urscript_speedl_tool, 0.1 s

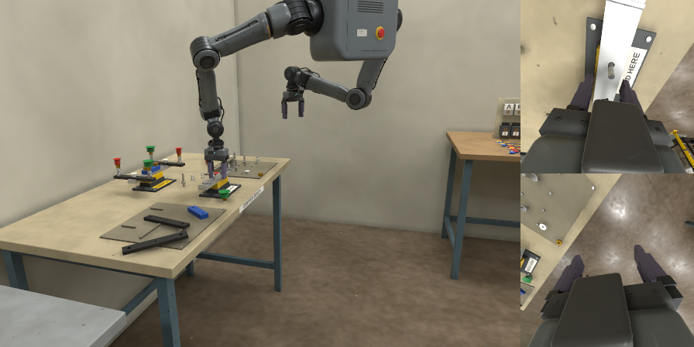R 160 273 1991, 0 100 0, 83 0 55, 94. L -199 478 1633, 0 100 -1, 95 0 -33, 51. Base. Camera 544, -1 28 96, 100 3 0

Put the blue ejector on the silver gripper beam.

speedl(in_tool([0.000, 0.000, 0.000, 0.00, 0.00, 0.00]), a=5) # right
rq_move(0) # right
speedl(in_tool([-0.024, 0.003, -0.104, -0.01, 0.00, -0.08]), a=5) # left
rq_move(118) # left
set_base([0.000, 0.000, 0.00])
